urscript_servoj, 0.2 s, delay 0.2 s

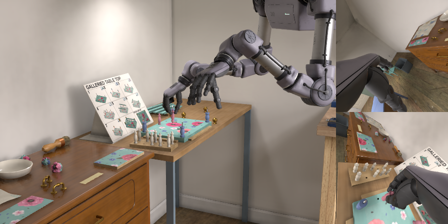R joints -12 21 105 19 -54 3, 420 -374 136, 1 0 -100, 100 5 1, 7, tips 15 34 124, 21 57 126, 5 56 125, -12 42 56, -28 39 51. L joints 0 8 130 155 87 -164, 465 288 315, 12 33 -94, -88 -40 -26, 96, tips 15 12 123, 26 -105 124, 5 -106 125, -16 -106 122, -40 -102 103. Torso joints 667. Base. Camera 866 1571 604, -21 -95 -23, -98 22 -1
servoj([-0.2181, 0.3739, 1.8269, 0.3267, -0.9400, 0.0549]) # right
rq_move(235) # right
set_thumb([0.015, 0.034, 0.124]) # right
set_index([0.021, 0.057, 0.126]) # right
set_middle([0.005, 0.056, 0.125]) # right
set_ring([-0.012, 0.042, 0.056]) # right
set_little([-0.028, 0.039, 0.051]) # right
servoj([0.0017, 0.1422, 2.2684, 2.7076, 1.5175, -2.8623]) # left
rq_move(0) # left
set_thumb([0.015, 0.012, 0.123]) # left
set_index([0.026, -0.105, 0.124]) # left
set_middle([0.005, -0.106, 0.125]) # left
set_ring([-0.016, -0.106, 0.122]) # left
set_little([-0.040, -0.102, 0.103]) # left
set_torso([0.667])
set_base([0.000, 0.000, 0.0000])

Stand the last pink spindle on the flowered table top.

servoj([-0.5124, 0.5732, 1.9079, 0.2781, -0.7308, 0.3695]) # right
rq_move(255) # right
set_thumb([0.017, 0.046, 0.120]) # right
set_index([0.020, 0.049, 0.123]) # right
set_middle([0.005, 0.051, 0.123]) # right
set_ring([-0.012, 0.042, 0.055]) # right
set_little([-0.027, 0.039, 0.051]) # right
servoj([0.0015, 0.1401, 2.2684, 2.7041, 1.5155, -2.8640]) # left
set_base([0.000, 0.000, -0.0001])
